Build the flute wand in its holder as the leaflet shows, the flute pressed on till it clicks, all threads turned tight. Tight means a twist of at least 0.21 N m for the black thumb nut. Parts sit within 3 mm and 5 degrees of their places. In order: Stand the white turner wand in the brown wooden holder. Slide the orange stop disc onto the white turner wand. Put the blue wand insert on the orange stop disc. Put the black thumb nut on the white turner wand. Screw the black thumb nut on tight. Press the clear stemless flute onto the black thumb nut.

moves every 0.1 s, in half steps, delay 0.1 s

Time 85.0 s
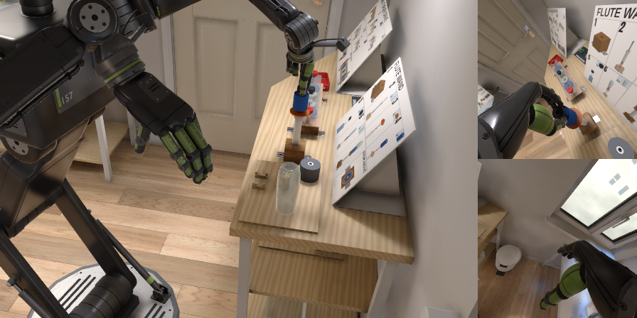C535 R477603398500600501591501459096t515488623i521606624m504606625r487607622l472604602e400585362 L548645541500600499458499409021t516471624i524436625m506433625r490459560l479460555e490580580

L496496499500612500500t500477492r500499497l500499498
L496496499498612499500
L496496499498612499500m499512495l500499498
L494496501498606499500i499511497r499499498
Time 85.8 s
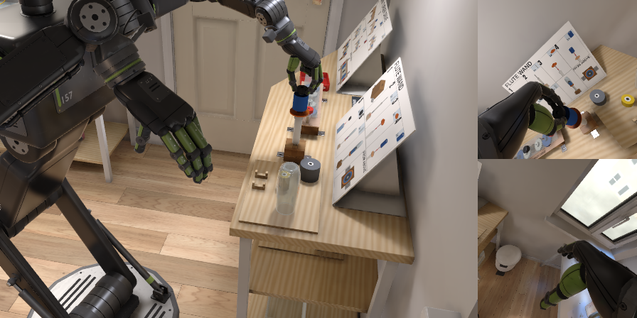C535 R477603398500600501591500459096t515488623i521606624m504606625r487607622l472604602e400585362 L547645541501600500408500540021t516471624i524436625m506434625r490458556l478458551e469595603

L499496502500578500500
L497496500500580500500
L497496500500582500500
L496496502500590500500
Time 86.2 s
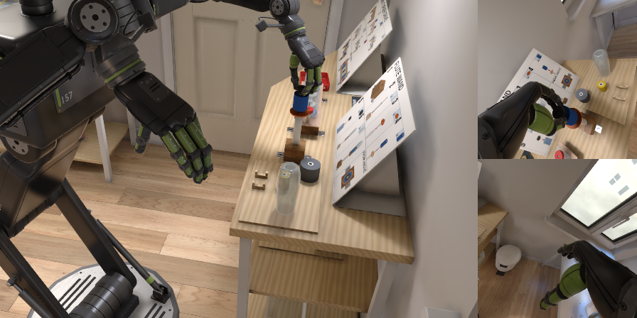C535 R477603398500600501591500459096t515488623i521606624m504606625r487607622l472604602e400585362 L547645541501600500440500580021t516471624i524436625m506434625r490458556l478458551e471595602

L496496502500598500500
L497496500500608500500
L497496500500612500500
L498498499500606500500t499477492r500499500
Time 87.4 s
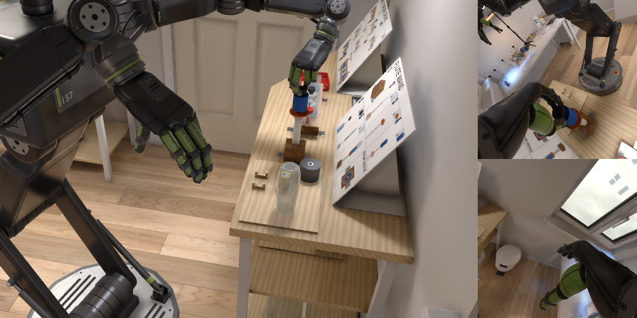C535 R477603398500600501591500459096t515488623i521606624m504606625r487607622l472604602e400585362 L547645542501600499568500573021t514471624i524436625m506433625r490457556l478458551e495593575

L499496502t501500500i500499500m500499500
L497496503500498500500t500502500i500497500m500497500
L496496502500496500500t500504500i500496500m500496500
L496496499500480500500t500507500i500492500m500493500r500501502l500501501
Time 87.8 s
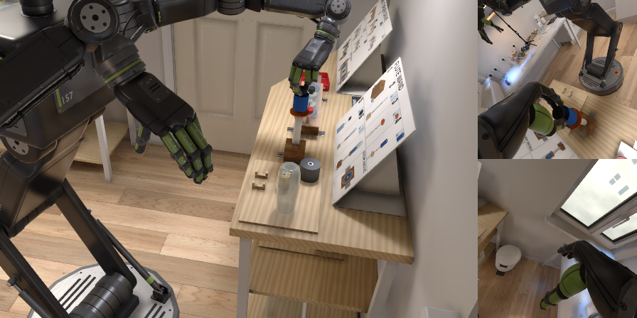C535 R477603398500600501591501459096t515488623i521606624m504606625r487607622l472604602e400585362 L547645542500600499567500574025t514473625i524434625m506431625r490457556l478458551e495594575

L497494497501456498500t501506500i500494500m500496500r500503504l501503503e476496539
L496494499501430498500m500499500r500502506l501502505
L496494499500404500500t501501500r500501504
L496492499498392499500l500500502e429504584
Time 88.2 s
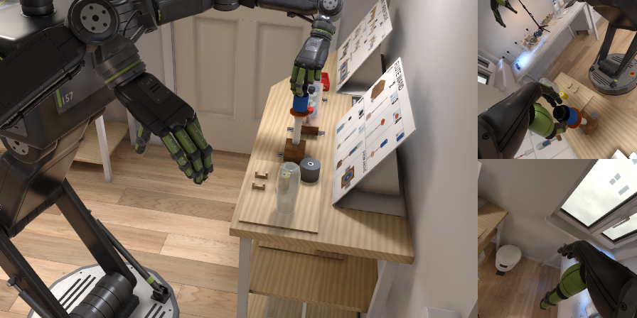C535 R477603398500600501591501459096t515488623i521606624m504606625r487607622l472604602e400585362 L547645542501600501542499591038t515479625i524428625m506426625r490460560l479461554e490593583

L497494497498394499500r500500502l500500502e428506573
L497496495498398499500r500500502
L497498495498406499500r500500502
L498496496498414499500r500500502l500500502
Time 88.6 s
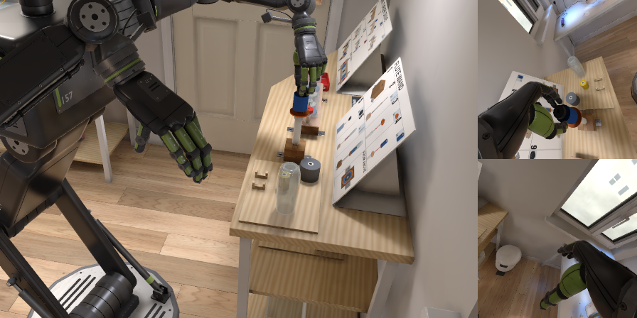C535 R477603398500600501591500459096t515488623i521606624m504606625r487607622l472604602e400585362 L547644542500600501466499594037t515480625i524427625m506427625r490460563l478461557e475595599

L498496496498416499500m501500500r500500502
L500496497498416499500
L500496497498416499500
L500498497500414500500l501500500
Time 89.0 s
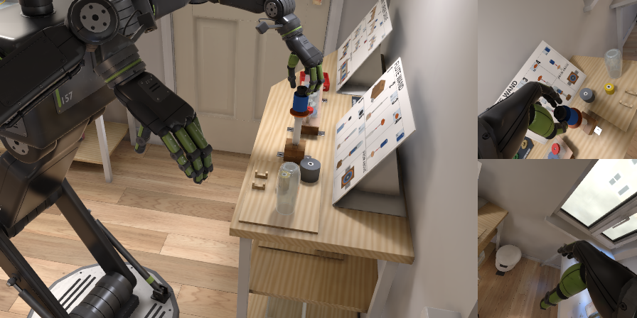C535 R477603398500600501591501459096t515488623i521606624m504606625r487607622l472604602e400585362 L547644541501600500413501550037t515480625i524427625m507427625r490460566l478461559e469597603

L500498497500412500500e526478477
L500498497500406500500
L501494498501394498500
L500498500502386501500
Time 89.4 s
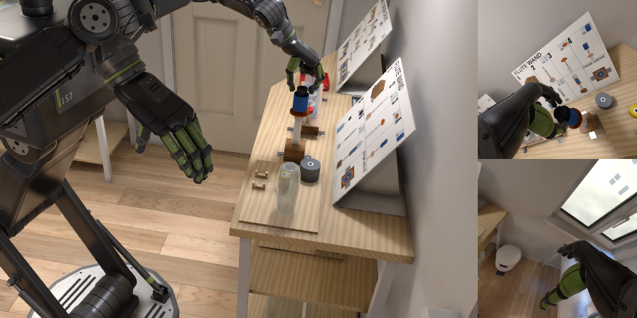C535 R477603398500600501591501459096t515488623i521606624m504606625r487607622l472604602e400585362 L548644541501600499401500485037t515480625i524427625m507427625r490460566l479461559e477592597

L502498501502384501500
L500498500502384501500
L497498500502386501500e562482411
L496498502502386501500e553484414
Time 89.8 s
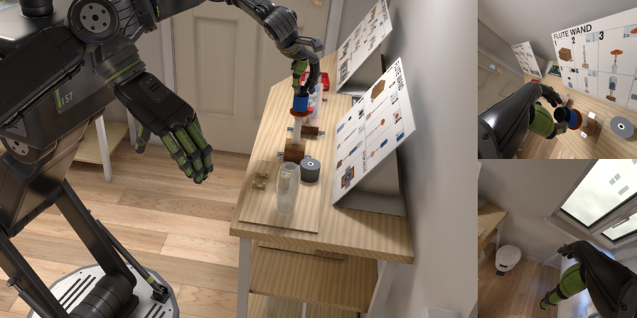C535 R477603398500600501591501459096t515488623i521606624m504606625r487607622l472604602e400585362 L548644541501600499446500416037t515480625i524427625m507427625r490460566l479461559e491587580

L496498502500386503500e544476412
L496500502500386503500e536480415
L497498503500386500500e529488423
L496500502500392500500e524504437
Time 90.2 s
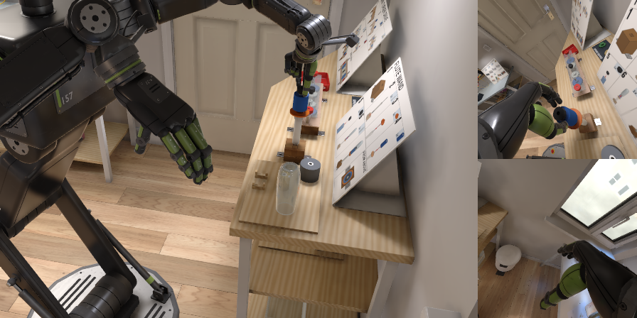C535 R477603398500600501591501459096t515488623i521606624m504606625r487607622l472604602e400585362 L548644541501600499517499401037t515479625i524427625m507427625r490460566l479461559e497584567

L496500502500406500500e517504447
L496500502500432500500e512500460
L497498500500466500500
hold
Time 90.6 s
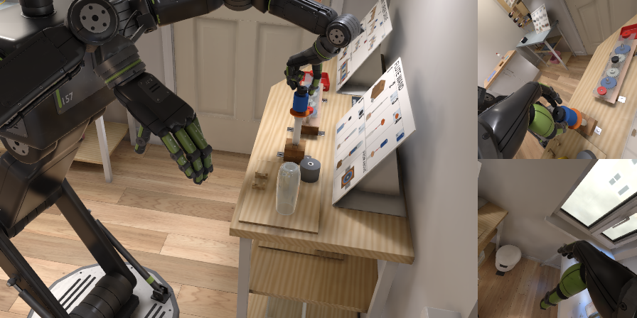C535 R477603398500600501591500459096t515488623i521606624m504606625r487607622l472604602e400585362 L548645542501600500576499435037t515479625i524427625m507427625r490460566l479461559e501584557

hold
hold
Lt500494500i500505500m500505500
L496496502
L496496502498502499500t500494500i500505500m500505500
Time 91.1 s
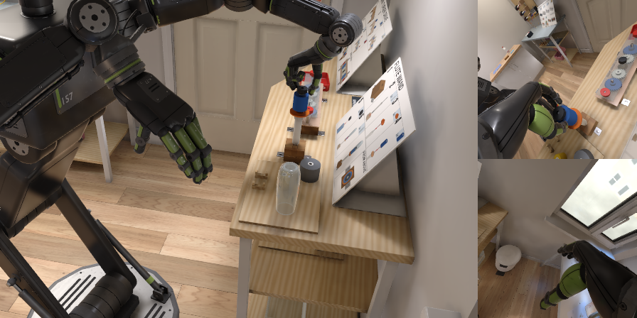C535 R477603398500600501591500459096t515488623i521606624m504606625r487607622l472604602e400585362 L548645542500600500578500438032t515477625i524430625m507429625r490460566l479461559e501584556

Lt500495500i500505500m500505500
L497498500500502500500t500495500i500505500m500505500
L497498500501506498500t500500499i500505500m499500500
L498498499501528498500t500497499i499501500m500502499
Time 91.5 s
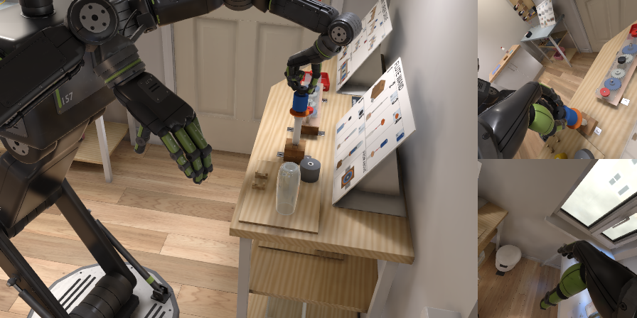C535 R477603398500600501591500459096t515488623i521606624m504606625r487607622l472604602e400585362 L548645542501600499577499436024t515474625i524435626m507433626r490460566l479461559e501583557

L498496499500554500500t501488497i499503499m500506498r500500499l500500499
L498496499500582500500t501480495i499507498m500509497r500500497l500500497
L497496500500602500500t500482495e481470539
L497496500502612501500t500482494i499508497m499509496r500500497l501500497
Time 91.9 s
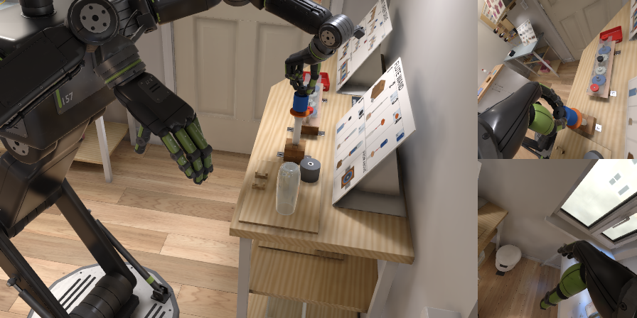C535 R477603398500600501591501459096t515488623i521606624m504606625r487607622l472604602e400585362 L548645541501600499540499408022t516472624i524436626m507433626r490460564l479461557e498579563

L498496499501614498500t500480494i498509497m499511496r500500497
L497496497500614500500t500478493i498510497m500512496l501499498
L495496496500612500500t500477492i498511496m500512495r500500497l500499498e457528587
L495496496500614500500l500500498e450554596
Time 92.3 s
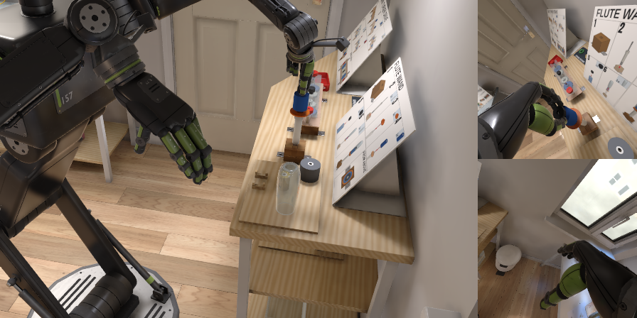C535 R477603398500600501591501459096t515488623i521606624m504606625r487607622l472604602e400585362 L548645541500600499458500409021t516471624i524436625m506434626r490460561l479460555e490580579

L496496499500614500500r500499497l500500498
L496496502501612498500
L496496502500608497500
L498496499500466500500r500499499l500499499e523488475
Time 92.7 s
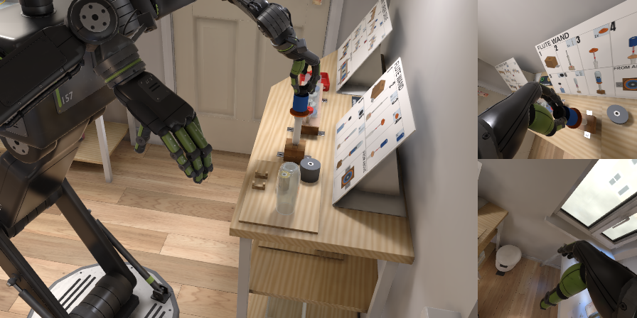C535 R477603398500600501591500459096t515488623i521606624m504606625r487607622l472604602e400585362 L548645541500600500408500461021t516471624i524436625m506434625r490459558l479460552e480588594

hold
hold
Li498510497r499499499l500499499
hold
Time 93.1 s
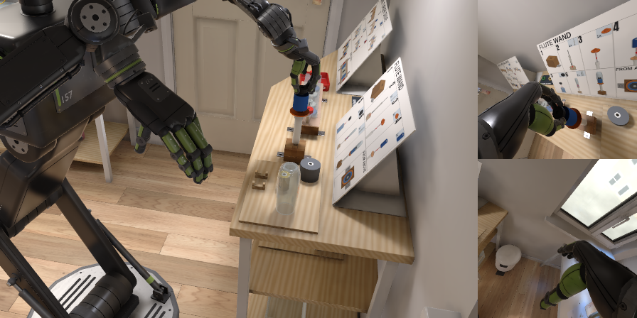C535 R477603397500600501591501459096t515488623i521606624m504606625r487607622l472604602e400585362 L548645540500600500414500449021t514471624i524437625m506433625r490458557l478459552e483587591

hold
L496498502
hold
hold
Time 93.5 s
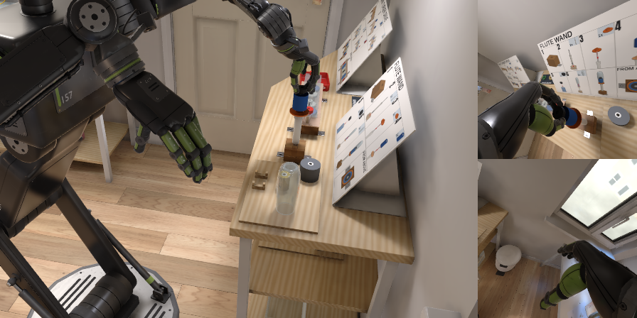C535 R477603398500600501591500459096t515488623i521606624m504606625r487607622l472604602e400585362 L548645541500600500414500448021t513471624i523436625m506433625r490458556l478458551e483587591

hold
hold
hold
L496496502498526499500
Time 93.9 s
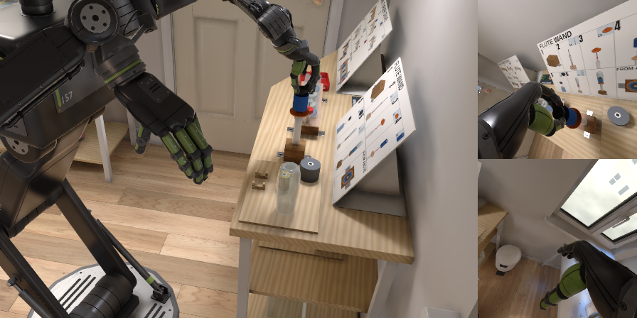C535 R477603398500600501591501459096t515488623i521606624m504606625r487607622l472604602e400585362 L548645541500600500414500448021t514471624i523436625m506433625r490458556l478458551e483587591

L495496503498554499500
L492494504498580499500
L493494502500594500500
L496494502498596499500
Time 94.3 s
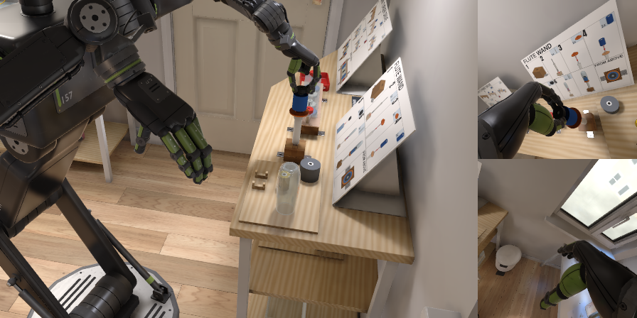C535 R477603398500600501591500459096t515488623i521606624m504606625r487607622l472604602e400585362 L547645541500600500400500499021t515471624i523436625m506433625r490458556l478458551e473593600

L497494500498590499500
L497494500498586499500
L497494500498582499500
L497494500498582499500
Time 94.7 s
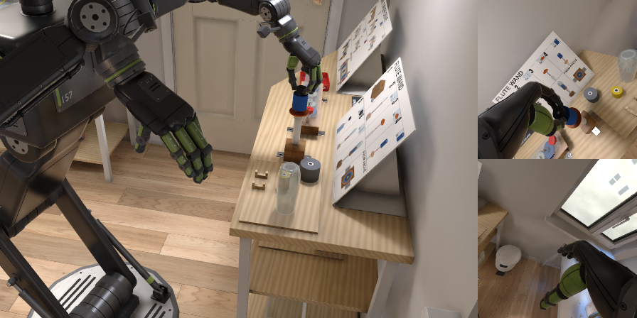C535 R477603398500600501591501459096t515488623i521606624m504606625r487607622l472604602e400585362 L547645542500600500419500559021t515471624i523436625m506433625r490458556l478458551e469596604

L497496500498582499500
L497494500498584499500
L496496502500590500500
L497496500500598500500
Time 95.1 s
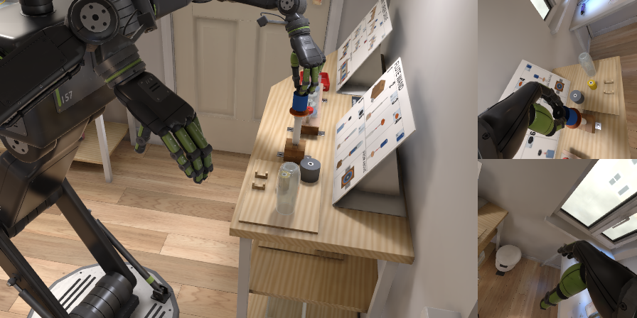C535 R477603398500600501591500459096t515488623i521606624m504606625r487607622l472604602e400585362 L547645542500600500470500595021t515471624i523436625m506433625r490458556l478458551e475594599

L497496500500604500500
L497496500498606499500
L497496500500602500500
L497498500501588498500e562494414
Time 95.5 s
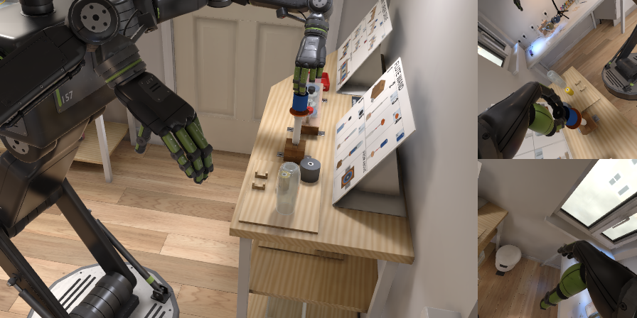C535 R477603398500600501591501459096t515488623i521606624m504606625r487607622l472604602e400585362 L547645542500600499543501590021t515471624i523436625m506433625r490458556l478458551e490593584

L496498499501564498500
L494496501503532500500
hold
hold
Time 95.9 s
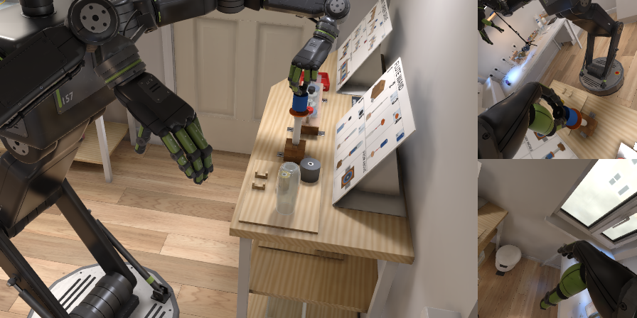C535 R477603398500600501591500459096t515488623i521606624m504606625r487607622l472604602e400585362 L547645542500600499568500574021t515471624i523436625m506433625r490458556l478458551e495593576

L497496500500500500500
hold
hold
hold
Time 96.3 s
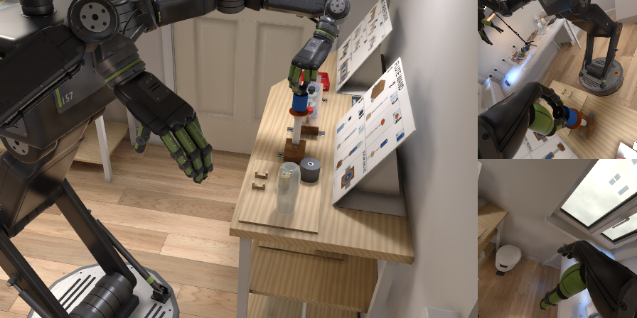C535 R477603398500600501591500459096t515488623i521606624m504606625r487607622l472604602e400585362 L547645542500600499568501574021t515471624i523436625m506433625r490458556l478458551e495593575

hold
L496494499
L497494497
hold
Lt501478493i499511497
L496496499
Lt501482495i499509498m500510497
Lt500493498i499503499m500504499
L497496497501498498500t500501500i499499500m500499500
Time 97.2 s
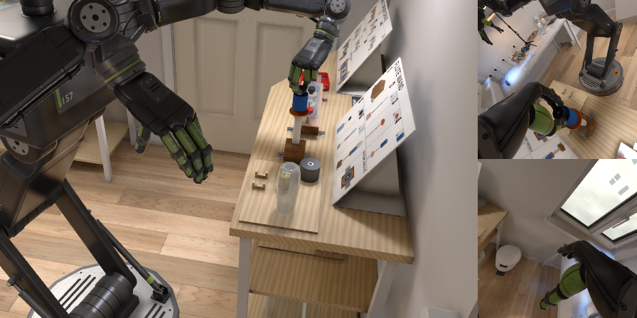C535 R477603398500600501591501459096t515488623i521606624m504606625r487607622l472604602e400585362 L547645542500600499568500574021t515471624i524436625m506433625r490458556l478458551e495593575

Lt500503500i499497500m500497500
L497498500500494500500t500504500i500495500m500495500
L496496499500474500500t500507500i500492500m500493500r500502503l500501501
L496496499500448500500t500505500i500494500m500497500r500502506l501502505
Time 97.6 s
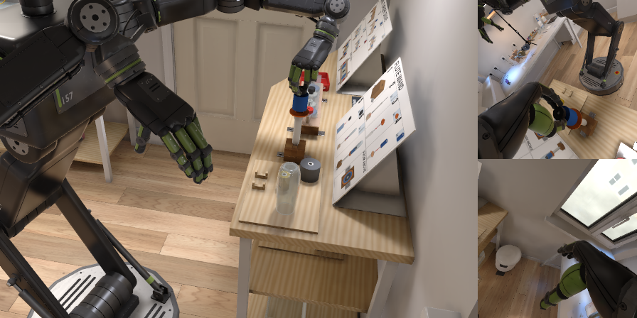C535 R477603398500600501591500459096t515488623i521606624m504606625r487607622l472604602e400585362 L547645542501600499566500575028t514475624i523433625m506430626r490458556l478458551e495592576

L496494499500420500500i500497500r500502506l500501504
L496494499500400500500r500500503l501502504e436502582
L496494499498392499500t501500500r500500502l501502503
L495496496498394499500r500500502l501501503
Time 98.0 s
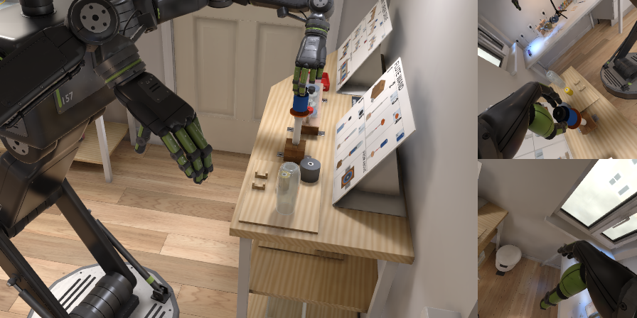C535 R477603398500600501591501459096t515488623i521606624m504606625r487607622l472604602e400585362 L547644542500600501518499598037t514479624i523427625m506427626r490460562l478460555e485593590

L497496495498402499500r500500502
L499496494498408499500r500500502
L499498494498414499500r500500502l500500501
L498498496498418499500
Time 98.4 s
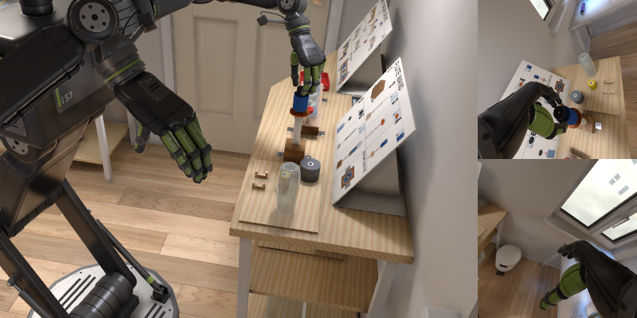C535 R477603398500600501591501459096t515488623i521606624m504606625r487607622l472604602e400585362 L547644541501600500440500580037t515479624i523427625m506427626r490460565l479461558e470596603

L497496497500418500500
L498496499500416500500
L500498497500414500500e518486484
L500498497500410500500
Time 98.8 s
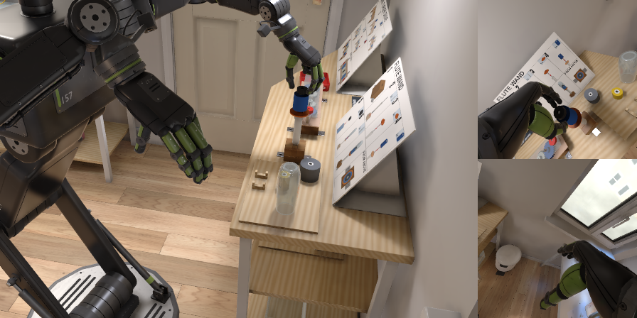C535 R477603398500600501591501459096t515488623i521606624m504606625r487607622l472604602e400585362 L547644541500600500405500531037t515479624i523427625m506427626r490460566l479461559e470596603

L501496498500400500500
L501498498500392500500e564468444
L501496498502388501500
L502498501502386501500e571464416
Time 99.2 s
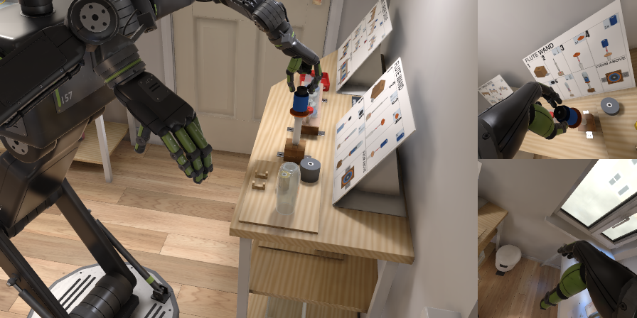C535 R477603398500600501591500459096t515488623i521606624m504606625r487607622l472604602e400585362 L547644541500600499405500468037t515479624i523427625m506427626r490460566l479461559e478592596

L499500502502384501500
L497496503502384501500
L496496502502386501500e552486411
L496500502500386503500e542474411
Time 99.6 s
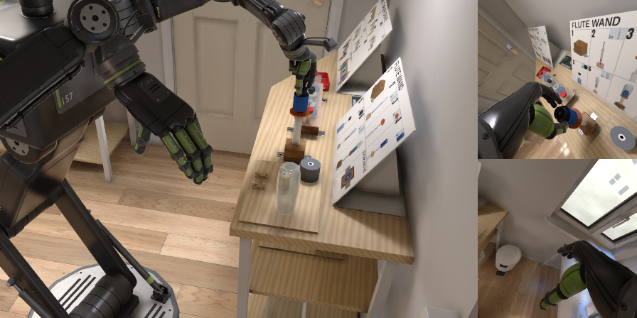C535 R477603398500600501591500459096t515488623i521606624m504606625r487607622l472604602e400585362 L548644541501600499471499404037t515479624i523427625m506427626r490460566l479461559e494586575

L497498503500386503500e533482419
L497498503500386500500e527494429
L496500502500396500500e521504442
L496500502500412500500e515504453
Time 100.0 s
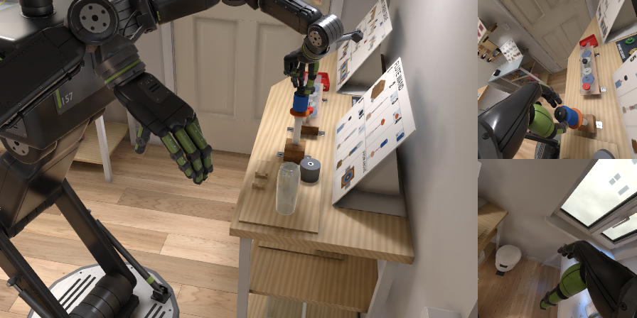C535 R477603397500600501591500459096t515488623i521606624m504606625r487607622l472604602e400585362 L548644541501600499552499415037t515479624i523427625m506427626r490460566l479461559e500583560

L496500502500442500500
hold
L497498500500496500500
L497498500
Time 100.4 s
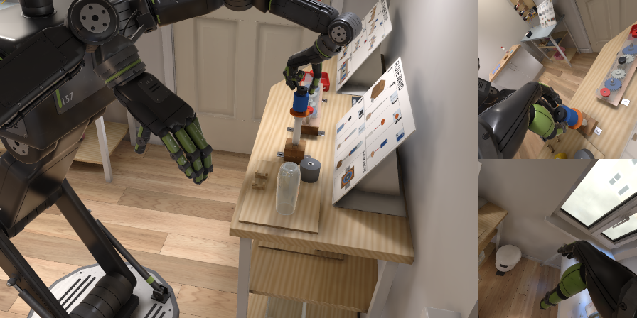C535 R477603398500600501591500459096t515488623i521606624m504606625r487607622l472604602e400585362 L548644542501600500578499437037t515479624i523427625m506427626r490460566l479461559e501584557

Lt500497500i500503500m500503500
Lt500495500i500505500m500506500
L497500503t500495500i500505500
Lt500495500i500505500m501506500
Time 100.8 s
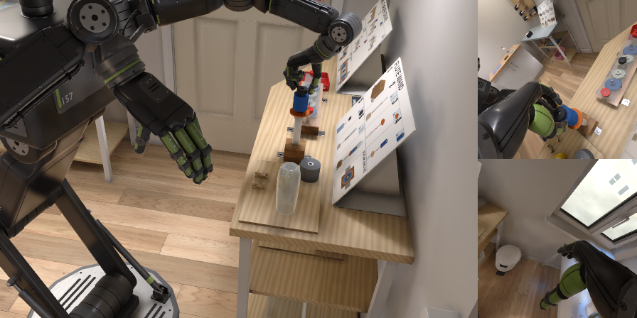C535 R477603398500600501591500459096t515488623i521606624m504606625r487607622l472604602e400585362 L548645542501600500578499437030t515476624i523431625m506431626r490460566l479461559e501584557

L496498502500502500500t500496500i500505500m501506500
L497498500t500501500i500505500m500501500
L497498500500502500500i500506500m500500499
L498498499500520500500t500492498i500502499m500505498
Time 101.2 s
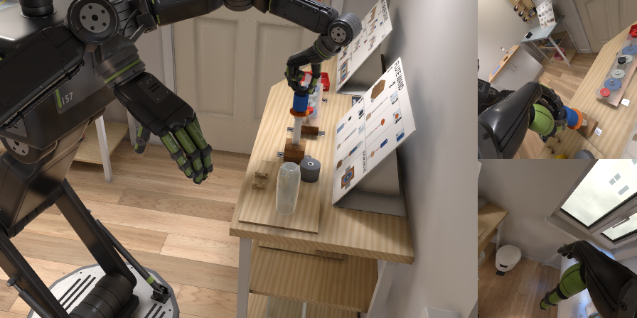C535 R477603398500600501591500459096t515488623i521606624m504606625r487607622l472604602e400585362 L548645542501600500577499437025t515476625i524436626m506434626r490460566l479461559e501584557

L498498499500546500500t501483496i499504498m500509497r500500497l501499498e495482506
L498496499500574500500t501483496i499504498
L498494499500598500500t500483496i499507498m499509497r500500497l501499497
L497496500500610500500t500481494i499509497m499510496r500500497e474474551
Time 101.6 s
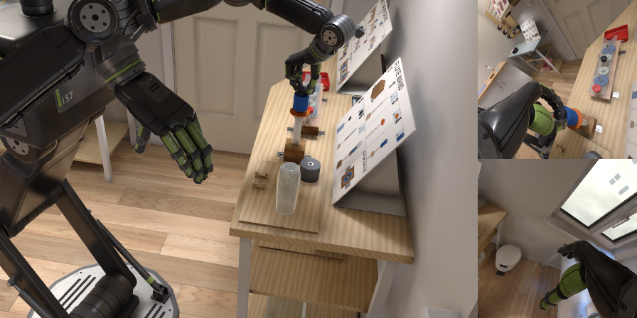C535 R477603398500600501591501459096t515488623i521606624m504606625r487607622l472604602e400585362 L548645541500600500545499411022t516473624i524436625m507435626r490460563l479461557e498580562

L496496499500612500500t500479494i499510497m499512496l500500498
L495496496500612500500t500477493i498510497m500513495r500500497l500500498
L495496496500614500500l500500498e459520585
L497496497500614500500r500499497l500499498e451540594
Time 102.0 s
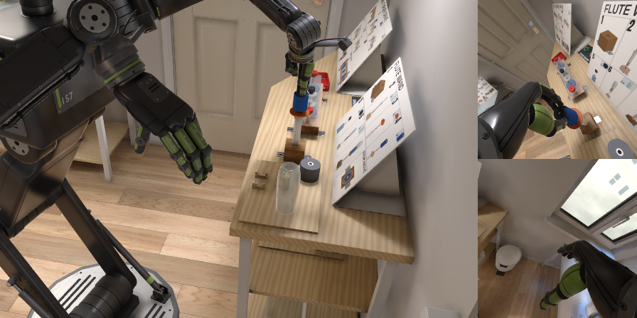C535 R477603398500600501591500459096t515488623i521606624m504606625r487607622l472604602e400585362 L548645541500600500464500407021t516473624i524437625m506436626r490460560l479460554e491579578

L497496497498614499500i499511497r500499497l500499498e444556594
L496496499498614499500
L494498501498614499500
L496496499498606499500t500477492r500499499l500499499
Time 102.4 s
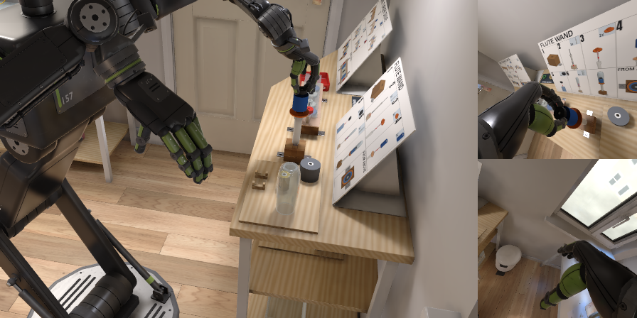C535 R477603398500600501591501459096t515488623i521606624m504606625r487607622l472604602e400585362 L548645541500600500410500456021t516473625i524437625m506436626r490459557l478459552e481587593

L496496499500598500500
L497496500498584499500
L497496500498558499500r500499499
L499496502497538500500
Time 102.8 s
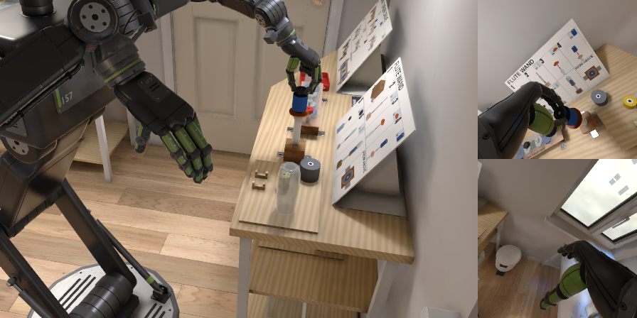C535 R477603398500600501591501459096t515488623i521606624m504606625r487607622l472604602e400585362 L547645541501600500405501532021t516473624i524437625m507436626r490458557l478458551e469595603

L497496500499528502500t499481494i498508497m499511495r500499499
L497496500499526502500t499484495i498507497m499510496
L497496500500526500500
L497496500500526500500i499507498
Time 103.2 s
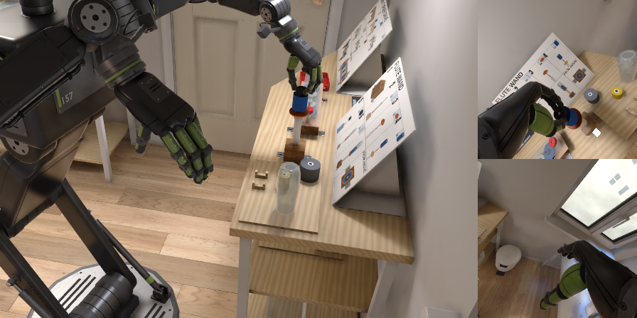C535 R477603398500600501591501459096t515488623i521606624m504606625r487607622l472604602e400585362 L547645541501600500415501552022t516473624i523437625m506436626r490457556l478458551e469596604

L494496501500526500500m500509496
L496496499500526500500
L496496499500542500500
L497496500500564500500
